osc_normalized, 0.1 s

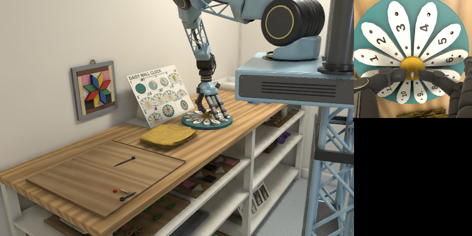R 495 -572 48, -3 2 -100, -86 51 4, 24, tips 0 -25 158, 30 110 168, 0 22 160, -30 112 167. Base. Camera 4 1023 583, 37 -87 -32, -93 -38 -3

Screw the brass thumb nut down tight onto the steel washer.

[0.000, 0.000, 0.000, 0.000, 0.000, 0.048, 0.68, 0.000, 0.000, 0.000, 0.000, 0.019, -0.013, 0.000, 0.000, 0.000, 0.000, 0.015, -0.012, 0.000, 0.000, 0.000]
